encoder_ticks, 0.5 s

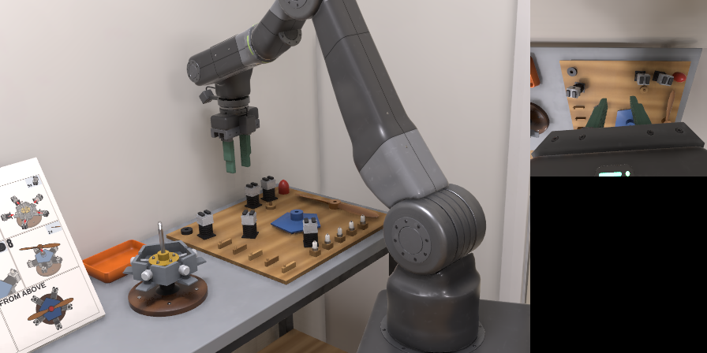R joints 30 40 69 0 71 -11, 516 -334 955, 0 1 -100, -33 -95 -1, 40. Torso joints 405. Base. Camera -26 988 1424, 32 -89 -33, -94 -32 -6
2386,2503,2838,2052,2852,1925,40,405,0,0,2048

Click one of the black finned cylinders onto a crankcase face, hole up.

2448,2583,2771,2047,2838,1921,40,405,0,0,2048
